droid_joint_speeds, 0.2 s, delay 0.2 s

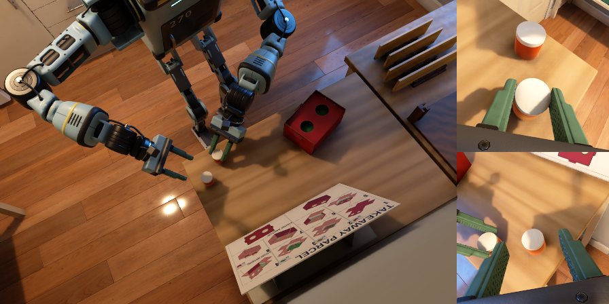R joints 131 79 -119 110 -78 28 -16, 547 -353 128, 61 47 -64, 61 -79 0, 58. L joints 86 -6 -75 67 -118 44 -5, 539 -238 41, 24 -73 -64, -95 -32 1, 38. Torso joints 431. Base. Camera 963 -375 1038, -37 16 -91, 61 79 -11

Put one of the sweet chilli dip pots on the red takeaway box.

[0.00, 0.00, 0.00, 0.00, 0.00, 0.00, 0.01, 0.47, 0.21, 0.13, 0.12, 0.33, 0.03, 0.28, 0.24, 0.71, 0.000, 0.000, 0.000, 0.00]
